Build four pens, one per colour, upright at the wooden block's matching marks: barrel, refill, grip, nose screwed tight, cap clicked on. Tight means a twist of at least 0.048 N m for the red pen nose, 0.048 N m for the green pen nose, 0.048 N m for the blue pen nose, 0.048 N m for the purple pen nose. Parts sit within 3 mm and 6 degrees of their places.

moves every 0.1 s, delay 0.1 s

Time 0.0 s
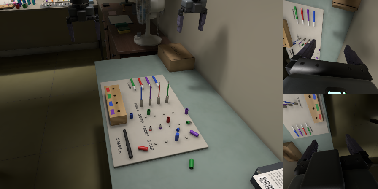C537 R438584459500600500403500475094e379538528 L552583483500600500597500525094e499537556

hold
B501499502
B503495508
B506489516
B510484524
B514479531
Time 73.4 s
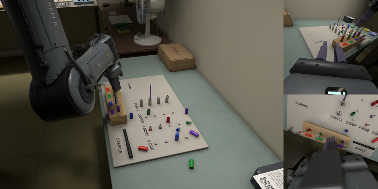C537 R471626427518597518570500429004e461559329 L449635474590521462461500408026e368544519

hold
hold
hold
hold
R500498500
R500494500
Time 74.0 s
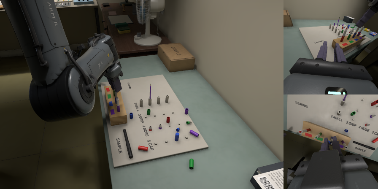C537 R471626427518597518570500429016e461559329 L449635474590521462461500408026e368544519

R503485501501498500500
R508474504502494500500
R521471508504490498504
R538476513507485497500
R551485515508481496500e491510526
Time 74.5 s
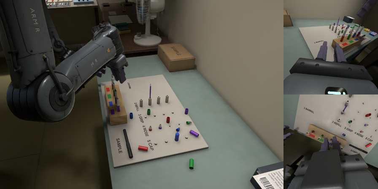C537 R478614430517595525578502438016e450562331 L449635474590521461461500408026e368544519

R554494516508481495500
R554502516508482494500
R547513514508482494500
R533519510507486495500
R516520505504493497500
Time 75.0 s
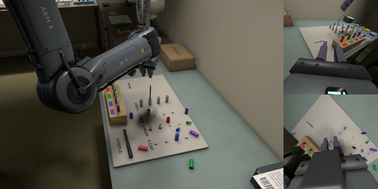C537 R506616438513588545595501469020e459563338 L449635474590521462461500408026e368544519

R504516502502498498500
R500509500
R500504499
R500502499500500500500
R499501500
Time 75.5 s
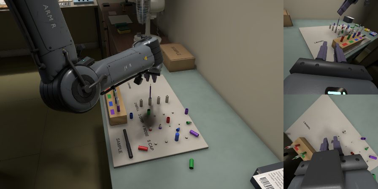C537 R508621439514587548596500473020e461562337 L449635474590521462461500408026e368544519

hold
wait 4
R500503500
R500506500
R499511499
R499515499
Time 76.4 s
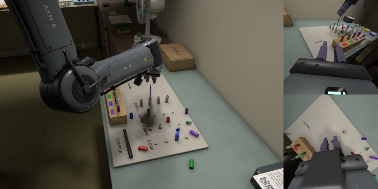C537 R508623439513587548596500473020e461562337 L449635474590521462461500408026e368544519

R500512500
R500507500500500500480
R500503500
hold
hold
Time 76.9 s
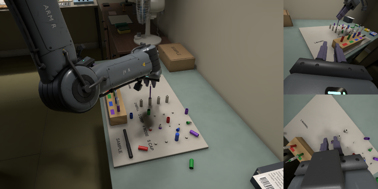C537 R508628439513587548596500473020e461562337 L449635474590521462461500408026e368544519

hold
hold
R500499500
R500496500
R500490500
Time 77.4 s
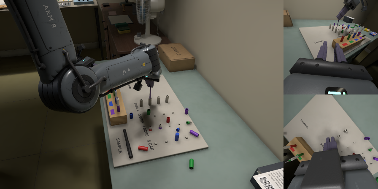C537 R507628439513587548596500473003e461562337 L449635474590521462461500408026e368544519

R500479500
R500468500
R499459499500498500500
R495455497500495500500
R481460488498486500500
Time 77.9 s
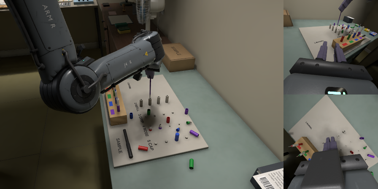C537 R507614439513587548597500474003e462562337 L449635474590521462461500408026e368544519

R466469478497477501500e527485482
R457477470498473501500e537472463
R454481466498473501500e536464456
R453482466500473502500e530462459
R455483469501474502500e524463464
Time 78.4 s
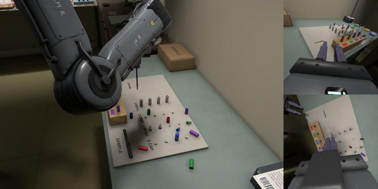C537 R489597426495588547599499513003e476551324 L449635474590521461461500408026e368544519

R463493475502477502500e516469472
R473504482502480502500e510477481
R485510491502488501500e503489490
R495512497
R499509500
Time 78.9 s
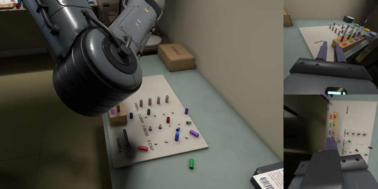C537 R472595414476587544587500549003e483537311 L449635474590521461461500408026e368544519

R500505500
hold
hold
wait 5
R500501499
R499503498
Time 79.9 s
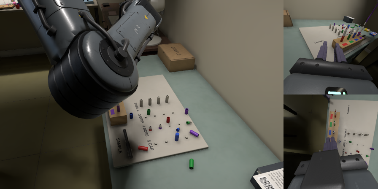C537 R472598414476586544587500549003e482538311 L449635474590521462461500408026e368544519

R499504498
R499505499
R500506499
R500507500
R500514500
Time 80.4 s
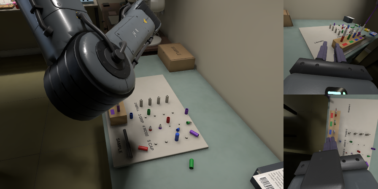C537 R472600414475586544587500549003e481538310 L449635474590521462461500408026e368544519

R500522500
R500530500
R500535500
R499534500
R500529500
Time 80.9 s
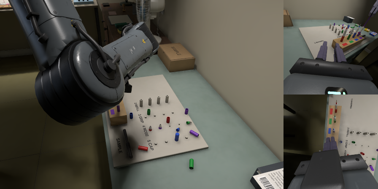C537 R472614413475586544587500550003e477542311 L449635474590521462461500408026e368544519

R500522500
R500514500
R500508500
hold
R500501500
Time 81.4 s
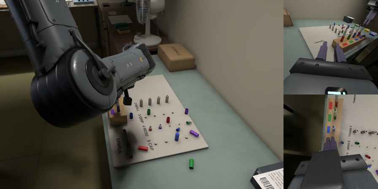C537 R472625414475586544587500549003e474545313 L449635474590521462461500408026e368544519

hold
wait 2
R501500500500500500513
hold
R500500500
hold
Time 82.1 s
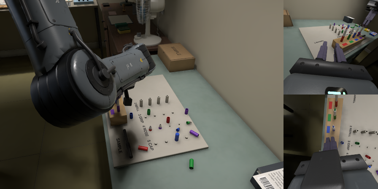C537 R472625414475586544587500549003e474545313 L449635474590521462461500408026e368544519

hold
hold
R501499498
R503498495
R509496488499502500500
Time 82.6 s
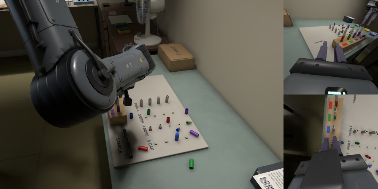C537 R472625413475586544587500549016e474544312 L449635474590521462461500408026e368544519

R516493480497505500500
R528498480494513501500
R544509491491523501500
R553517500489529501512
R557518505489531501500
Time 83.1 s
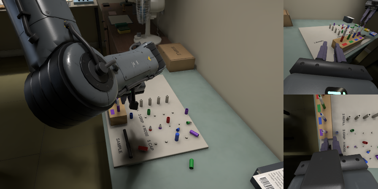C537 R485625406483590540595504530016e475541310 L449635474590521461461500408026e368544519

R556518504491531500500
R556518503492530499500
R553520502493530498500
R547523501495529497500
R534524499496523497500
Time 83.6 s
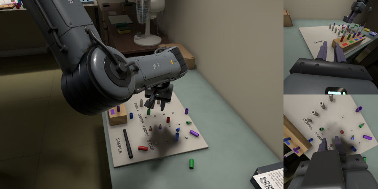C537 R516635408504596528596504471028e481548324 L449635474590521462461500408026e368544519

R516523499497513498500
R505517500499505498500
R501510500
R500504499
R500501500500500500500
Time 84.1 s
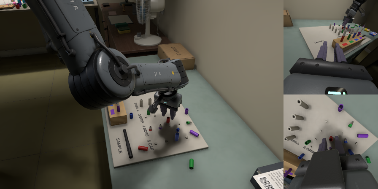C537 R526646408513597522586500449028e480552330 L449635474590521462461500408026e368544519

hold
hold
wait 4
R500502500
R499505500
R499509500e502499502
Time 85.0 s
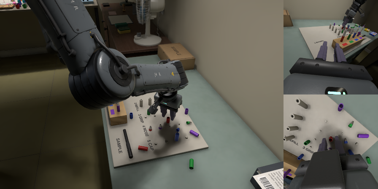C537 R526647408513597522586500449028e480552330 L449635474590521462461500408026e368544519

R499512499
R500510500
R499506500500500500481
R500502500
hold
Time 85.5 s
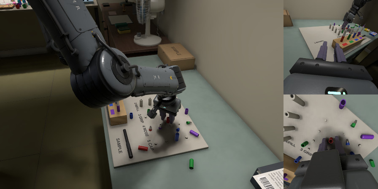C537 R525651408513597522586500449028e480552332 L449635474590521462461500408026e368544519

hold
R500500500
hold
hold
R500496500
R499489501
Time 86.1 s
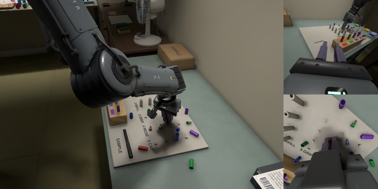C537 R525651408513597522586500449013e480552332 L449635474590521462461500408026e368544519

R494477504
R486468510
R472469520
R460473529
R453476535
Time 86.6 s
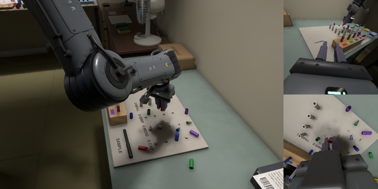C537 R516637414513597522586500449013e478552329 L449635474590521461461500408026e368544519

R452478535
R453477534500500501500e488513521
R453477534
R454476534
R453475534
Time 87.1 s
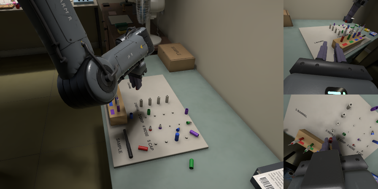C537 R490624433513597522586500449013e471559338 L449635474590521462461500408026e368544519

R454475534e450521545
R456477532499500500500e439517542
R460486528
R469496522
R485506512
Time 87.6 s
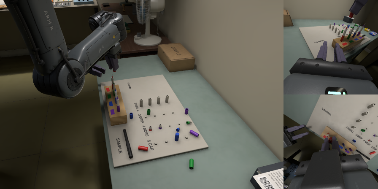C537 R465613450513597522586500449013e448568358 L448635474590521462461500408026e368544519

R495513504
R500511500
R501506499
hold
hold
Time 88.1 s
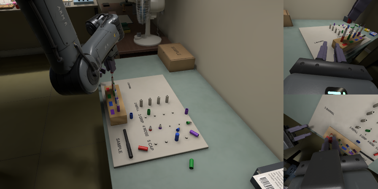C537 R463617452513597522586500449013e458566358 L449635474590521462461500408026e368544519

hold
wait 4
R500503500
R500507499
R500509499
R500510499
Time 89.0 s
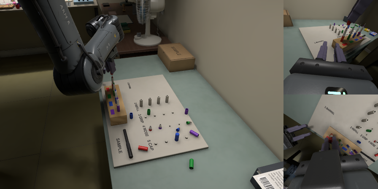C537 R463619452513597522586500449013e460565357 L449635474590521462461500408026e368544519

R500509500
R500507500
R500505500
R500504499
R500504500
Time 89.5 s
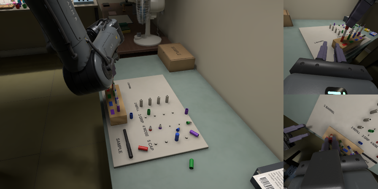C537 R463623452513597522586500449013e466564356 L449635474590521462461500408026e368544519

R500505500
R500504500
R500502500
R500501500
hold
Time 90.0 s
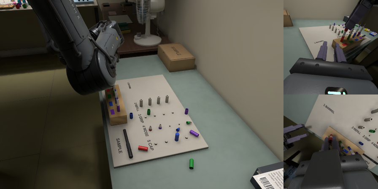C537 R463625451513597522586500449013e468563356 L449635474590521462461500408026e368544519

hold
R500503500
R500507500
R500510500
R500511500
R500509500
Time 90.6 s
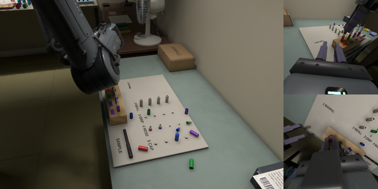C537 R463629451513597521586500449013e471562356 L449635474590521462461500408026e368544519

R500507500
R500504500
hold
hold
R499500500500500500512
hold
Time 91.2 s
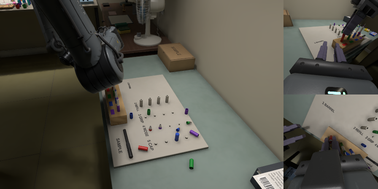C537 R463631451513597522586500449013e473561357 L449635474590521462461500408026e368544519

hold
hold
hold
R500496500
R500491500
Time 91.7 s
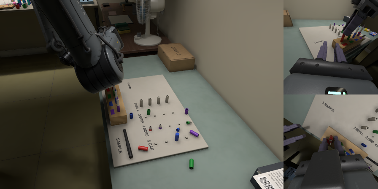C537 R463631451513597522586500449025e473561357 L449635474590521462461500408026e368544519

R500481500e486505501
R502473499499500501500e473510502
R513476492498500502500e461512503
R525489481495500502504e454512503
R534507472494500503500e472506500
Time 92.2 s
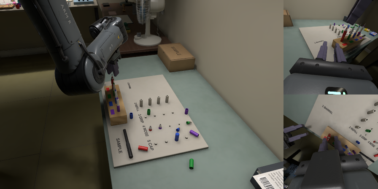C537 R467620449511597520586501450025e461565357 L449635474590521461461500408026e368544519

R539521469494500503500
R544524469494500502500
R544523468494500503500
R541523469495500503500
R541523469495500503500
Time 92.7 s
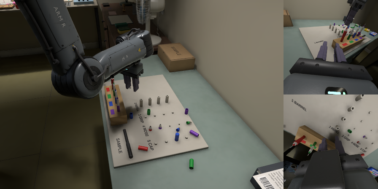C537 R489631432505600509586500450029e461565354 L449635474590521462461500408026e368544519

R539524471494501503500
R531526477495500503500
R518525486497500502500
R507520494
R501512499
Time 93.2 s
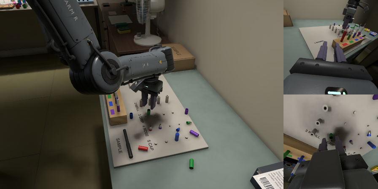C537 R506645420500600500586501449029e472561352 L449635474590521462461500408026e368544519

R500505501
hold
hold
hold
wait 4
R500503499
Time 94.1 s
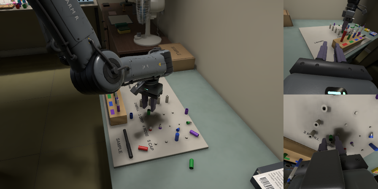C537 R506647420500600500586500449029e473561351 L449635474590521462461500408026e368544519

R500506499
R499510500
R500512500
R500510500
R500506500500500500479
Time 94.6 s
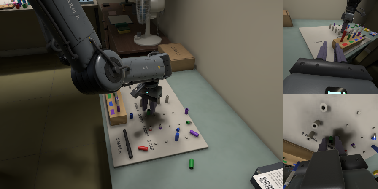C537 R505651420500600500586500449029e473561352 L449635474590521462461500408026e368544519

hold
hold
hold
hold
hold
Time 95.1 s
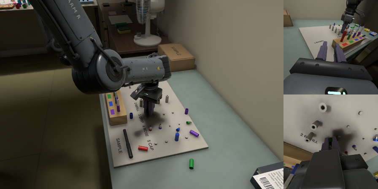C537 R505652420500600500586500449013e474561352 L449635474590521462461500408026e368544519

R500499500
R500495500500500500504
R499489500
R494477502
R490467505
R486471507
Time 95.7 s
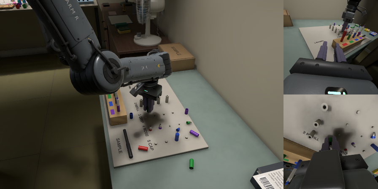C537 R504647421500600501586500449013e472561351 L449635474590521462461500408026e368544519

R483480509e489505511
R481485509
R481484511e477508519
R478482513e442514535
R468476517e414511547
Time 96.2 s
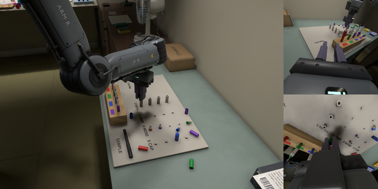C537 R495634425500600501586500449013e463565357 L449635474590521462461500408026e368544519

R457470517e415501540
R457464517e434494521
R460464518e454494505
R464475518499500500500e474496497
R470488515e489499495
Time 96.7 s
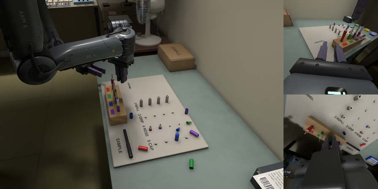C537 R474617435500600500586500449013e424566372 L449635474590521461461500408026e368544519

R484502508e501501494
R495511502
R500510500
R500505500
hold
